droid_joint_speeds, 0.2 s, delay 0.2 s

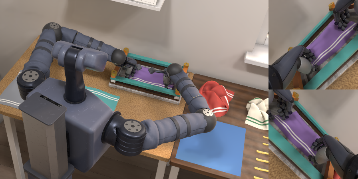R joints 79 35 -85 88 -118 54 -149, 641 -101 814, 3 1 -100, 88 47 3, 23, tips 15 27 124, 21 65 125, 4 66 125, -13 66 122, -27 68 109. L joints 94 30 -106 101 51 -69 86, 592 82 814, 4 0 -100, -100 -4 -4, 19, tips 15 -30 124, 21 -65 126, 4 -63 125, -12 -64 122, -28 -66 109. Torso joints 564. Base. Camera -729 -630 2144, 65 33 -69, 52 -85 8

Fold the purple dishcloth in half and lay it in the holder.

[0.00, -0.04, 0.00, -0.06, 0.01, -0.01, -0.03, 0.89, 0.000, 0.010, 0.000, 0.000, -0.013, 0.000, 0.000, -0.013, 0.000, 0.000, -0.013, 0.000, 0.000, -0.014, 0.000, -0.01, -0.01, 0.00, -0.05, 0.01, 0.02, -0.03, 0.92, -0.001, -0.009, 0.001, 0.000, 0.014, 0.000, 0.000, 0.013, 0.000, 0.000, 0.014, 0.000, 0.000, 0.011, 0.000, 0.000, 0.000, 0.000, 0.00]
